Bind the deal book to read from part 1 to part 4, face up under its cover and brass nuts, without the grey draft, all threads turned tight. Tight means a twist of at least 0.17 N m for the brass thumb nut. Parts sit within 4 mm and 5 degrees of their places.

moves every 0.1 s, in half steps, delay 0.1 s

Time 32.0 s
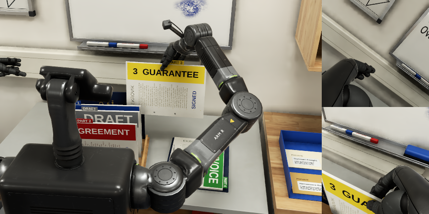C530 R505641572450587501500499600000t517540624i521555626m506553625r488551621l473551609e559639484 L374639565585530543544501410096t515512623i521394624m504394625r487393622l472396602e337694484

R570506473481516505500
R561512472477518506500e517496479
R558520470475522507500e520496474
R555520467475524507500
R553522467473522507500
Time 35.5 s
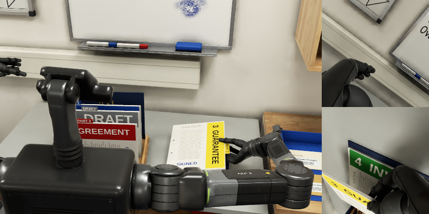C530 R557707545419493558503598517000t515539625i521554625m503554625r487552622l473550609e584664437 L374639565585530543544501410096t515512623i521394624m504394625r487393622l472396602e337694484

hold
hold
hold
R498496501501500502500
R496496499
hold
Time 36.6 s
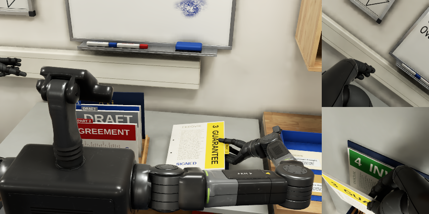C530 R557707545419492558503598517000t515539625i521554625m503554625r487552622l473550609e584664437 L374639565585530543544501410096t515512623i521394624m504394625r487393622l472396602e337694484

R499524498
R499516498498502501500
R499512498
R499510498
R499504498
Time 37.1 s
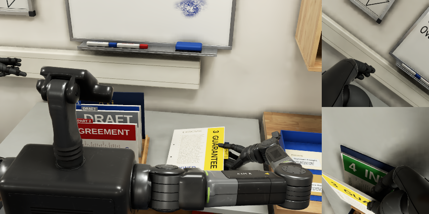C530 R557713545420494560503599515000t515539625i521554625m503554625r487552622l473550609e584665437 L374639565585530543544501410096t515512623i521394624m504394625r487393622l472396602e337694484

hold
hold
R498504499497502497500t501523491i499489496m501495498r501497499
R496510501492502494500t500501500i500499500m500499500r500499500
R496508501485502490500t500499500i500501500m500501500r500501500l500501500
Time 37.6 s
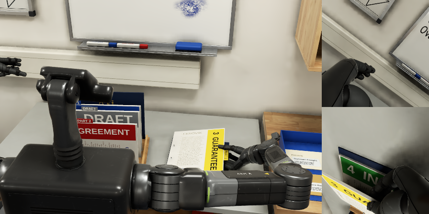C530 R557715545421496561506599513001t515538625i521554625m504554625r488552622l473550609e584666438 L374639565585530543544501410096t515512623i521394624m504394625r487393622l472396602e337694484

R498504499477502483500t500499500i500502500m500502500r500502500l500502500e500482508
R496500499474504480500t500500499i500503500m500503500r500503500l500503500
R496498501474504478500t500499499i500503500m500503500r500503500l500503500
R498502501472504479500t500494499i500508500m500507500r500506500l499510500
R500502500474504478500t500495500r500507499l499511500
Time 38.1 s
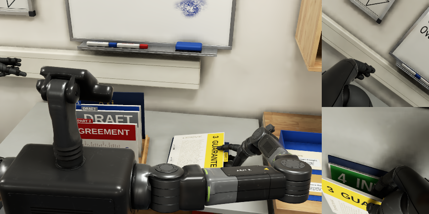C530 R557718545424522561522597492007t515535625i521558625m504558625r487556622l473555609e584663440 L374639565585530543544501410096t515512623i521394624m504394625r487393622l472396602e337694484

R502502499474504478500t500497500i500504500m500503500l500509500
R504502501474506478500i500499500l501507499
R508502500476506481500
R510502499479504485500
R516502498487502489500
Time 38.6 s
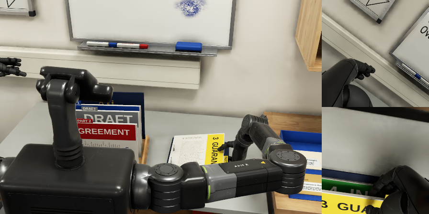C530 R559720545433549556538587470015t515531624i521562625m504562625r487563621l473569608e582661447 L374639565585530543544501410096t515512623i521394624m504394625r487393622l472396602e337694484

R519502495492500494500l501498500
R525500493
R531496494l500497501
R537492492r500498500l499497501
R537490490r500499500l500497500
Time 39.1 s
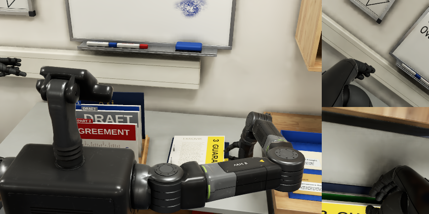C530 R566721544435554554542584465015t515531624i521562625m504562625r487563621l473568609e582661449 L374639565585530543544501410096t515512623i521394624m504394625r487393622l472396602e337694484

R523492494l499496500
Rl499498500
hold
hold
R489468497503496497500
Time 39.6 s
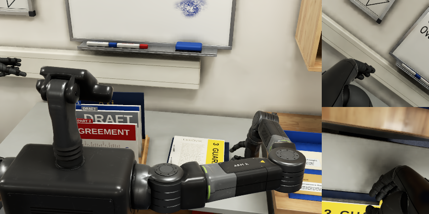C530 R570720543435554554542584465015t515531624i521562625m504562625r487563621l472564609e582660448 L374639565585530543544501410096t515512623i521394624m504394625r487393622l472396602e337694484

R477440498507492494500
R464432497510486491500
R451444494512480489500
R441452495515476486500
R435456496517474485500
